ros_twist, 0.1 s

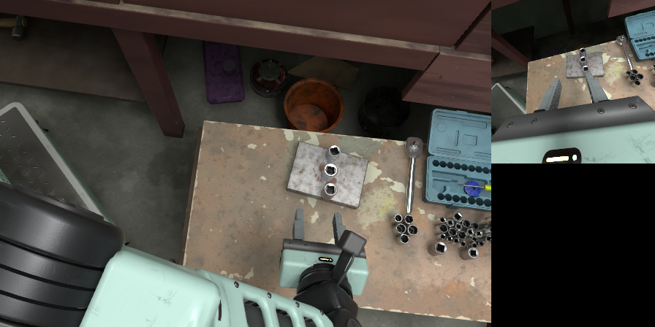R 637 -507 162, 54 54 -64, 70 -71 0, 47. Camera 478 -520 845, 18 22 -96, 78 -63 1

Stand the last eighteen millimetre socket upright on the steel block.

finished: true
